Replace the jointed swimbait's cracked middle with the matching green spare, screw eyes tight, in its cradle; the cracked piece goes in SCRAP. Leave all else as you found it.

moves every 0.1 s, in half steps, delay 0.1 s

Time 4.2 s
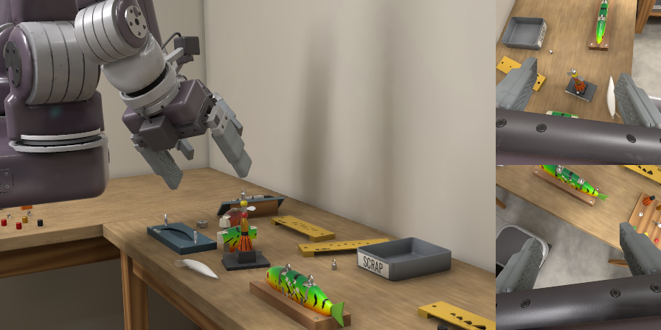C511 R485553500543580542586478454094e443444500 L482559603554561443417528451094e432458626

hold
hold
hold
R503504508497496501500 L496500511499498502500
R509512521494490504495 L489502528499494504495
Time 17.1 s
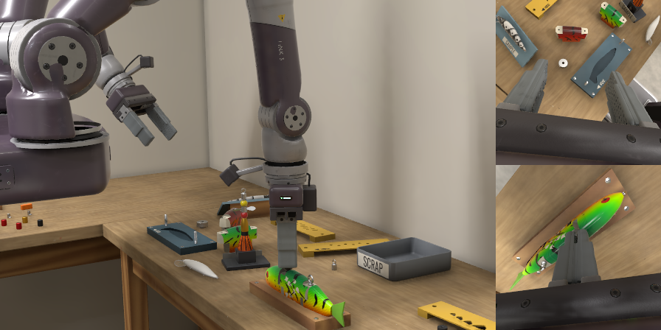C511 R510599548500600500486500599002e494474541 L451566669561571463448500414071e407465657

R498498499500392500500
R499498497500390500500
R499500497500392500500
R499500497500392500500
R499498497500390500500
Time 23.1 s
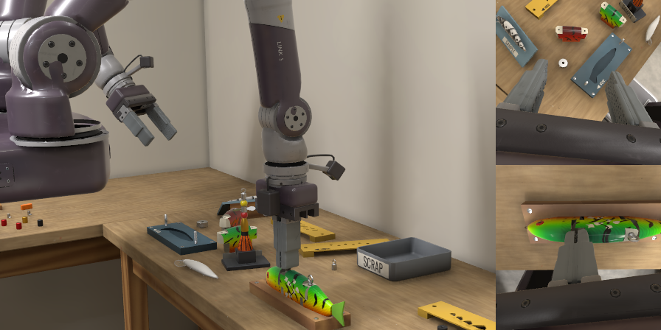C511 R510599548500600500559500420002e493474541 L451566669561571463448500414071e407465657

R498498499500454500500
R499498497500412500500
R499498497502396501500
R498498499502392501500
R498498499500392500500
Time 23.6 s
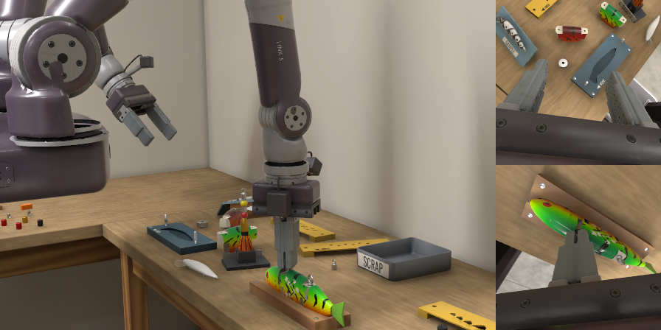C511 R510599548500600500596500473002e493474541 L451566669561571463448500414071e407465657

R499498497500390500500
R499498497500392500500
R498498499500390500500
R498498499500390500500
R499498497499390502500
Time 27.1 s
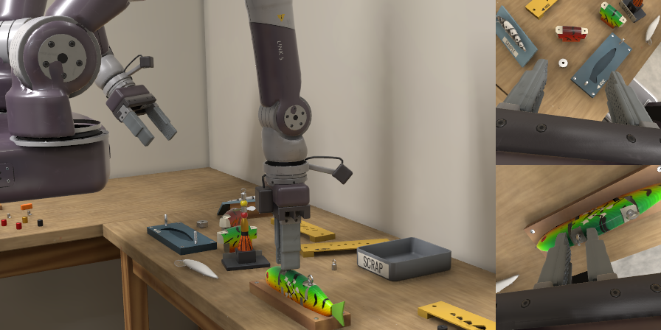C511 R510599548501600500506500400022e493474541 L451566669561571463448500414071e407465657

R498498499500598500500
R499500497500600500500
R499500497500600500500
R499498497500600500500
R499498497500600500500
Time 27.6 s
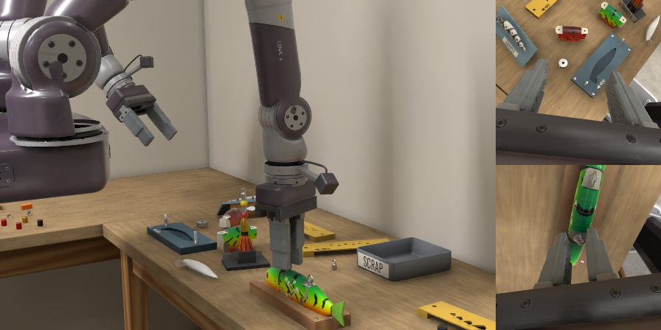C511 R510599549500600500422500437022e493474541 L451566669561571463448500414071e407465657

R499500497500600500500
R499500497500602500500
R499498497500602500500
R499498497501602498500
R499498497501602498500
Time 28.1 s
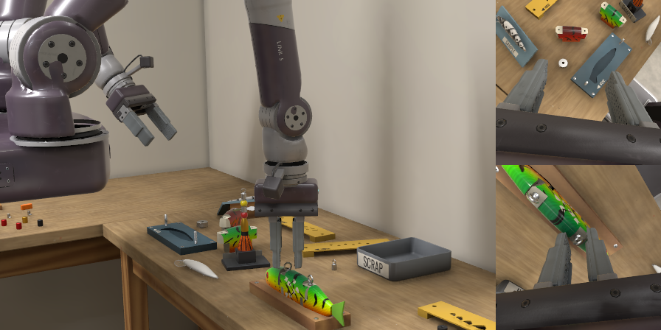C511 R510599548500600500402500519022e493474541 L451566669561571463448500414071e407465657

R498498499500600500500
R498500499500594500500
R499500497500558500500
hold
R499498497502504501500
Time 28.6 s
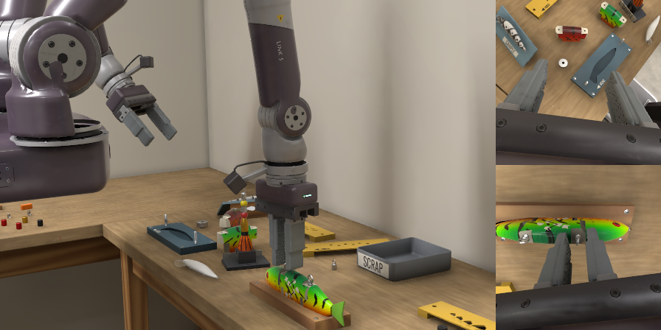C511 R510599548500600499441501580022e493474541 L451566669561571463448500414071e407465657

R499498497502500501478
hold
hold
hold
R498500499500494500500
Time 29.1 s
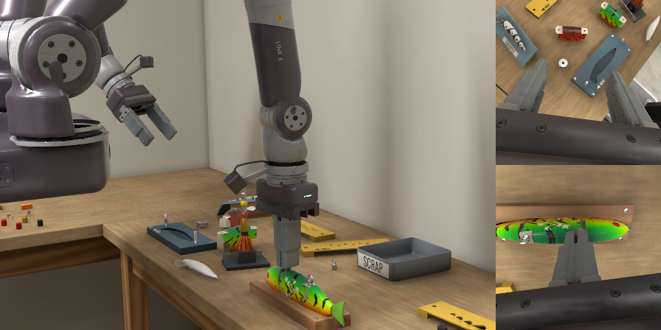C511 R510599548500600500441500581002e493474541 L450566669561571463448500414071e407465657

R498500499500460500500
R499500497500424500500
R499500497500410500500
R499500497500410500500
R499500497500408500500
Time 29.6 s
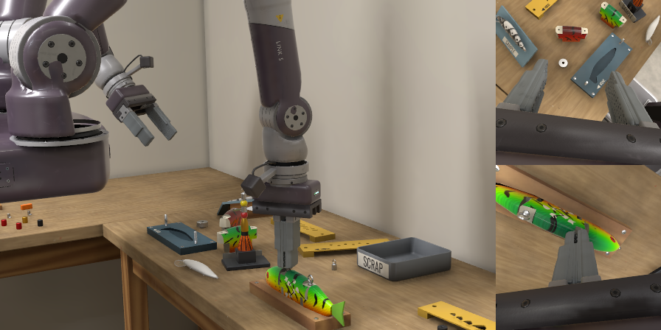C511 R510599548500600500407500536002e493474541 L450566669561571463448500414071e407465657

R499500497500406500500
R499500497500408500500
R499500497500406500500
R499500497500408500500
R499500497500406500500
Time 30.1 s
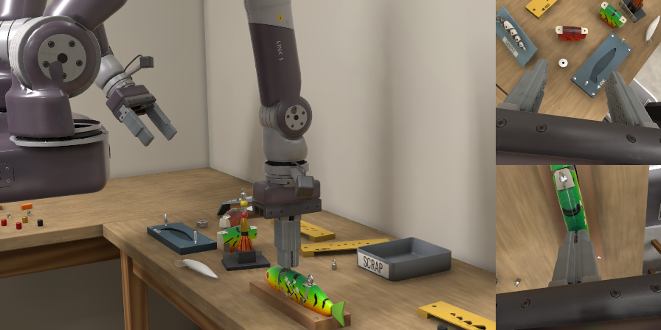C511 R510599548500600499418500442002e493474541 L450566669561571463448500414071e407465657

R498500499502408501500
R498498499502414501500
R499496497500446500500
R499494497
R499494497
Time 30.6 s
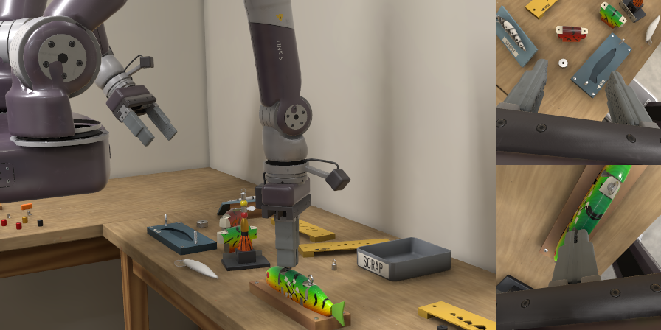C511 R510598548500600500464500407002e492474541 L451566669561571463448500414071e407465657

R499494497
hold
hold
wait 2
R499490497
R499484497
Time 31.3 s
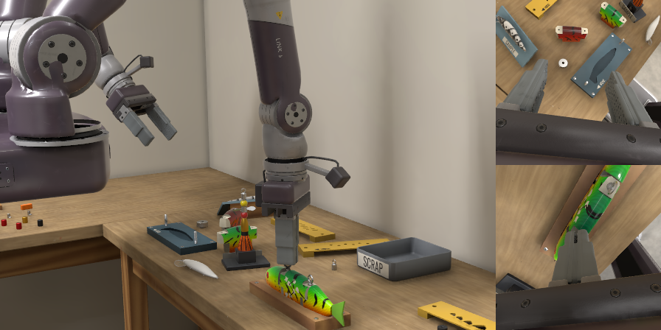C511 R510597548500600500464500407002e492473541 L451566669561571463448500414071e407465657

R498476499
R498470499
R499468497500498500500
R498466499
R499454508500502500500
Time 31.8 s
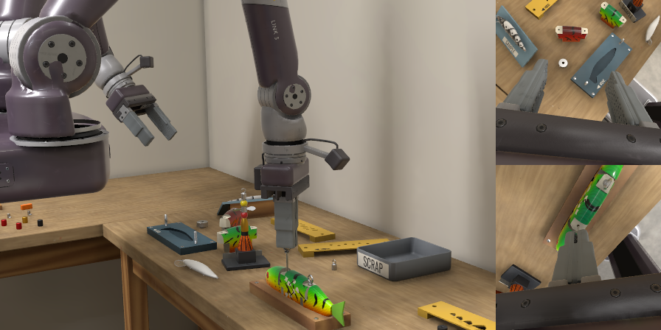C511 R510590549500600500465500406002e489468539 L450566669561571463448500414071e407465657

R497444523
R495452554500504500500
R499470584502508501500
R507486604502510501500
R516496616502512501500
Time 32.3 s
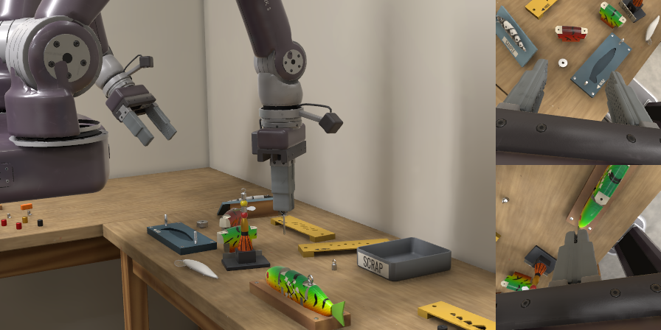C511 R510579567501600499459500409002e480462547 L450566669561571464448500414071e407465657

R517500619502512501500
R516500616502512501500
R508500613503512499500
R497500613503512499500
R478500612503510499500
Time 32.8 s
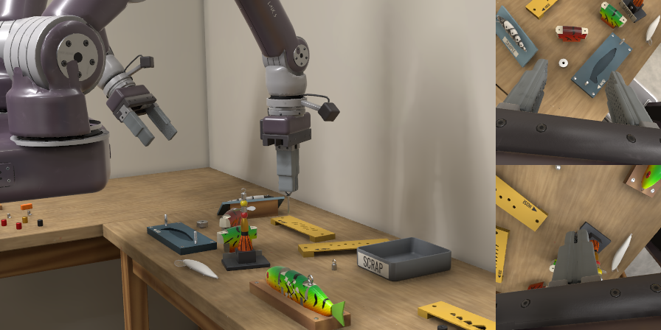C511 R513579596500600499450499414002e479470560 L451566669561571464448500414071e407465657

R461502607503510499500
R439510598502510501500
R426522582502510501500
R442542552
R464554524502504501500
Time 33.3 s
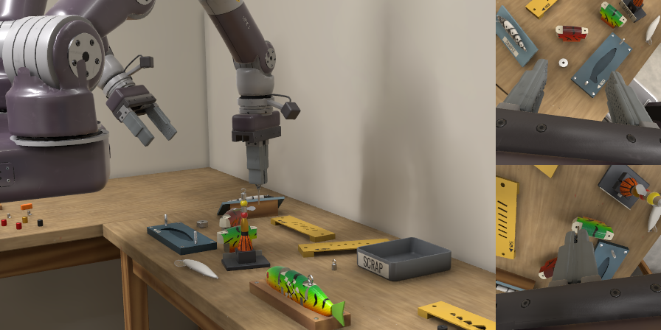C511 R498584623501600499442499418002e470482577 L450566669561571464448500414071e407465657

R484538507
R496512500
R497502497
hold
hold
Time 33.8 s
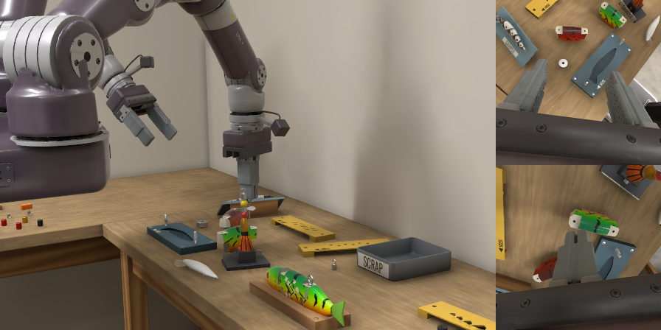C511 R496589624500600500441500419002e470485579 L451566669561571463448500414071e407465657

R502502501
R504506501
R504508501
R504506501
R503508499
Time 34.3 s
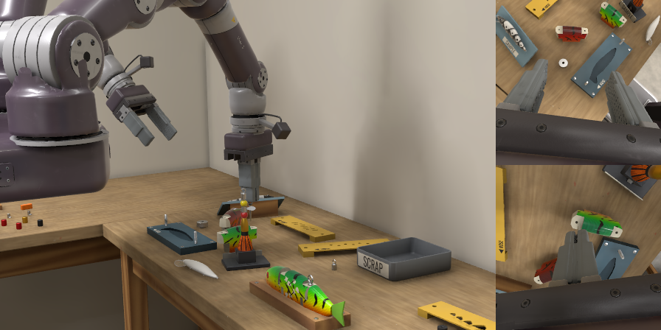C511 R497591625500600499441499419002e470487580 L451566669561571463448500414071e407465657

R501508498
R500508500
R498506499
R499506497
R500506496
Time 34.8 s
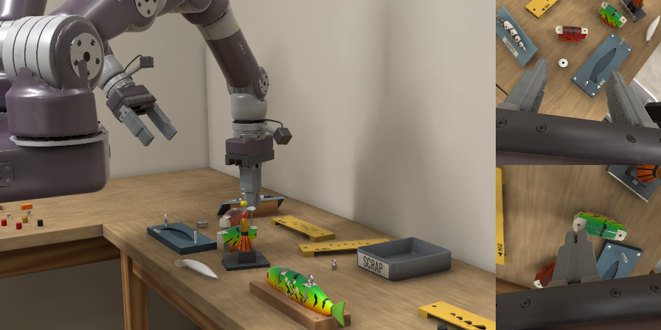C511 R497593626500600499441500419002e471490581 L450566669561571463448500414071e407465657

R499504497
R499498497
hold
R499498497
hold
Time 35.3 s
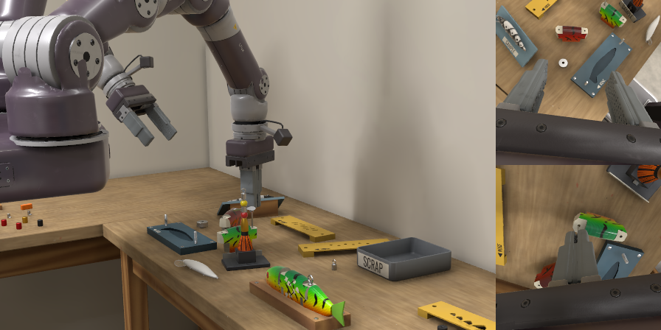C511 R497593626500600499441500419002e471490581 L451566669561571463448500414071e407465657

hold
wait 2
R498494495
R498490495
R500488496
R499488497
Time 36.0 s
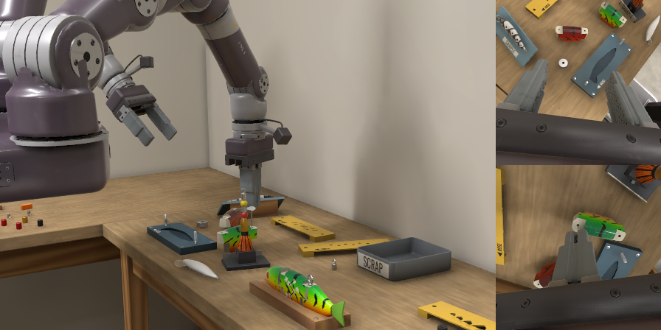C511 R497593625500600500441500419002e471489580 L450566669561571463448500414071e407465657

R499492497
hold
hold
hold
R499498497507500505500
R499498497511500511500
